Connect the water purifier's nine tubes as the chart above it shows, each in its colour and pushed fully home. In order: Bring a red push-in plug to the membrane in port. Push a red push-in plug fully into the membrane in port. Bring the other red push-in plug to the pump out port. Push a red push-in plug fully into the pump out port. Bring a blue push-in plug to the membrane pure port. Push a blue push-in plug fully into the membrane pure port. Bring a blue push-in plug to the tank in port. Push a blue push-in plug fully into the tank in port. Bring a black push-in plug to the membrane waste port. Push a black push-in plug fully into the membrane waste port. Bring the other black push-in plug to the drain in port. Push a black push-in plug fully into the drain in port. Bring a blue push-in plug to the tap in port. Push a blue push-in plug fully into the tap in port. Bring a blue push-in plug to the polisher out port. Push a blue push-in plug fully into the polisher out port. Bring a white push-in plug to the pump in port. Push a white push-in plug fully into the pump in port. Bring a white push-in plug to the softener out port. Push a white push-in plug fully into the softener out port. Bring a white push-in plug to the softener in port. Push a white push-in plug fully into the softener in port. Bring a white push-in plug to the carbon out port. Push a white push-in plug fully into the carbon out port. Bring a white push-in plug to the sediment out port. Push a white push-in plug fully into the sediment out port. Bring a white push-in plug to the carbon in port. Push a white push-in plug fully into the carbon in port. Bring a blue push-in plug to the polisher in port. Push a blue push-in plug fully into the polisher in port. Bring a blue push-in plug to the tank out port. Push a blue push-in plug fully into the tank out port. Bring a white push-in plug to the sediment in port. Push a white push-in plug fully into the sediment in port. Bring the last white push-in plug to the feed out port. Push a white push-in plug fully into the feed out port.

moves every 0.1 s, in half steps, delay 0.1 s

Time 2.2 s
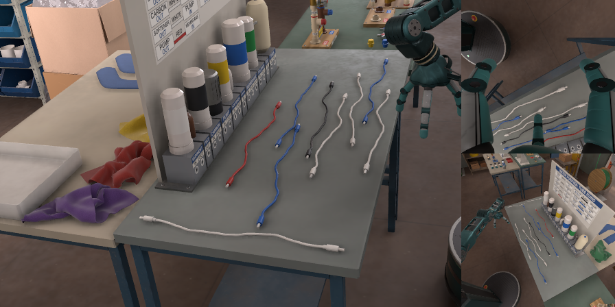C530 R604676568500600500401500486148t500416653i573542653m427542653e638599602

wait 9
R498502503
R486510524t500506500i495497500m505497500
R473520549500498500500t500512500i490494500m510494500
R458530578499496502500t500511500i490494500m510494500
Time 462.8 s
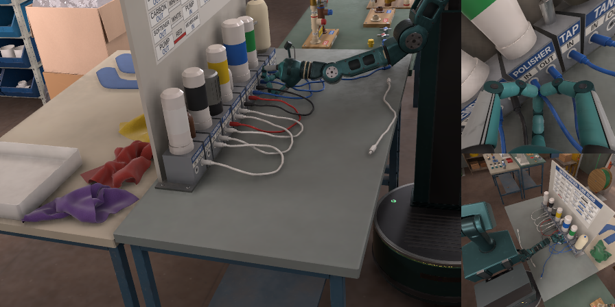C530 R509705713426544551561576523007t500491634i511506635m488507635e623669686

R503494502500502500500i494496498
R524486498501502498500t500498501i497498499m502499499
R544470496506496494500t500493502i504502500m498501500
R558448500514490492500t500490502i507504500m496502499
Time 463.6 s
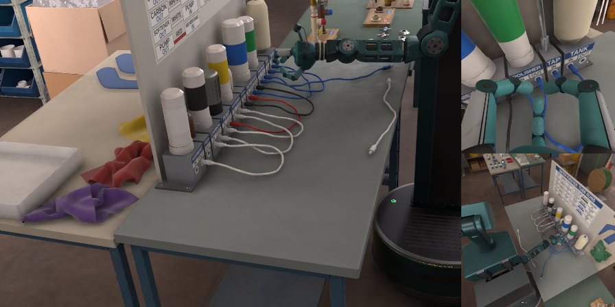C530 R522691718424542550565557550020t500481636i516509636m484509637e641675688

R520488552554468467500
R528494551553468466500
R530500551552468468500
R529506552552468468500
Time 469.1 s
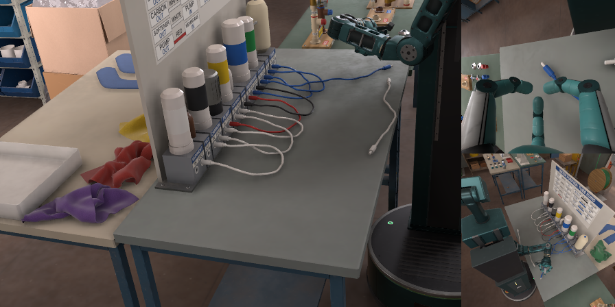C530 R610701737547582534434558452021t500481636i516509636m483510637e623671669

hold
hold
hold
hold
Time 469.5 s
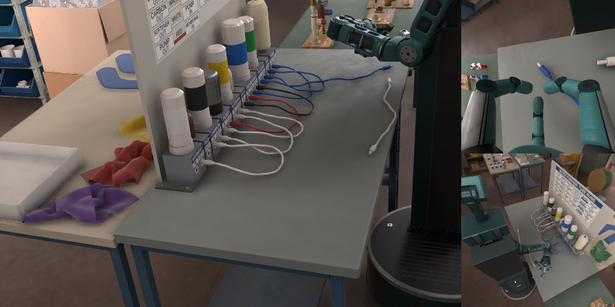C530 R610701736547582534434558452021t500481636i516509636m483510637e622672666

hold
hold
hold
hold
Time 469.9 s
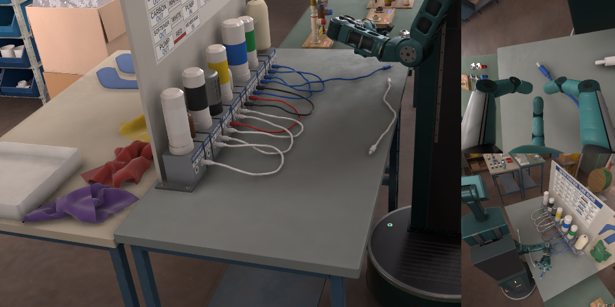C530 R610701736547582534434558452021t500481636i516509636m483510637e622671666

R516512505500508500500
R529526506500516500500
R535538504500520500500
R532544505500518500500
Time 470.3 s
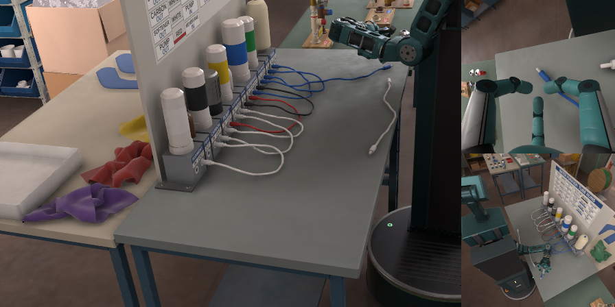C530 R614704737549582530431558457021t500481636i516509636m483510637e622671668

R522542506499512502500
R512534503499508502500
R504528500
R503524499
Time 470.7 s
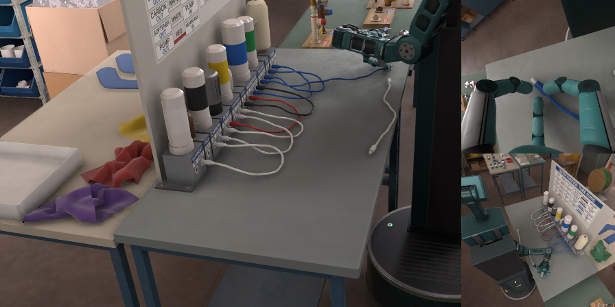C530 R618713737551582525427557463021t500481636i516509636m483510637e623671670

R503514499
R503510499500500500500
Ri501501501
hold
Rt500503500i499499501m502499501
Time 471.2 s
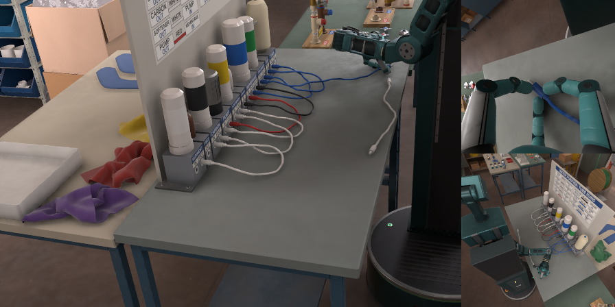C530 R618714737550582526426557463020t500481636i515509636m484509636e623671670

Rt500505500i497498501m504498501
Rt500505500m504498500
Rt500504500i496498500m504498500
Rt500502498i496498497m504498497
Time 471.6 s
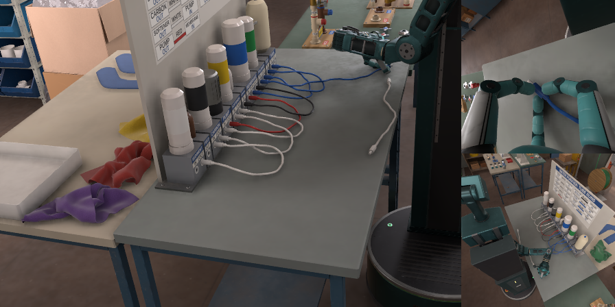C530 R618714737550582526426557463014t500485636i514508636m486508637e623671670

hold
R503506499m504498496
R503492499i495497497m505497497
R503474499t500501500i495497497m506497497
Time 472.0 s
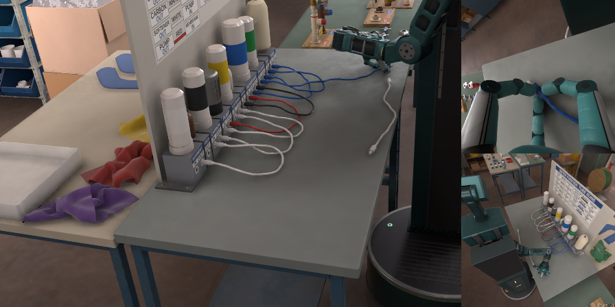C530 R618714737550582526426557463013t500487635i513508636m487508636e623671670

R502452501i494497496m506497496
R500440500t500502500i493496495m507496495
R500446500t500502499i492496494m508496494
R500460500i491495494m509496494
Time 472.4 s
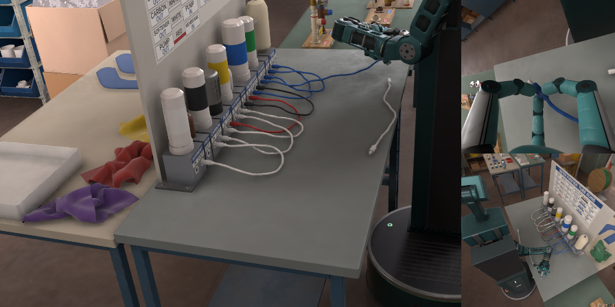C530 R618704737551582526427557463012t500488635i513508636m487508636e623671670

R500478500t500502499i491495493m509495493
Ri490495492m510495492
Rt500502499i489495492m511495492
Ri488494491m512494491
Rt500503499i488494491m512494491
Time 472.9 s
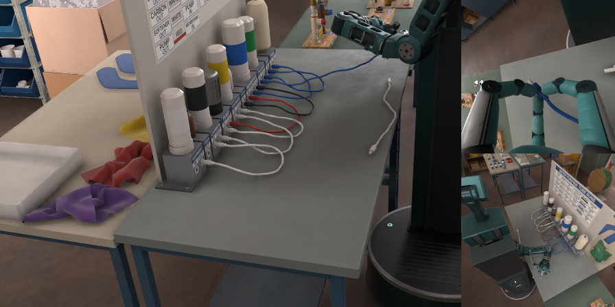C530 R618700737551582526427557463011t500488634i513508636m487508636e623671670

Ri487494490m513494490
Ri486493489m514493489
Ri485493488m515493488
R497500501500498500500t500502500i485493488m515493488
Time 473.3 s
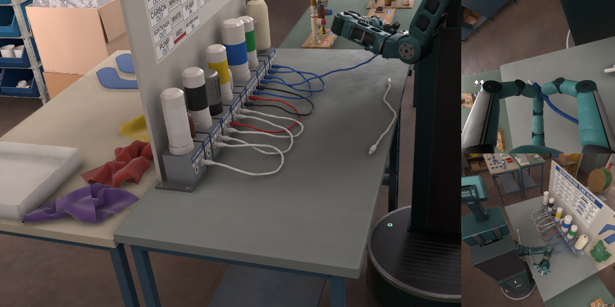C530 R618700737551582526427557463010t500490633i513508636m487508636e623671670

R487500499500490500500i484492487m516493487
R472498500500478500500t500503499i483492486m517492486
R454498498500464500500i483492485m517492485
R444496497500456500500t500504499i482492485m518492485
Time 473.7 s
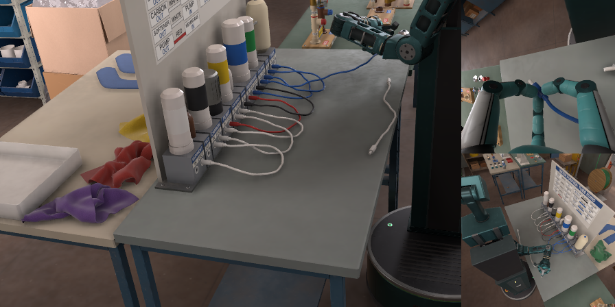C530 R615700738549582530430557457010t500490633i513508636m487508636e623671668

R438496495503452499500i481492484m519492484
R437496497503450499500t500505498i481491483m519492483
R437496497502448501500i480491482m520491482
R437496497502448501500i480491482m520491482
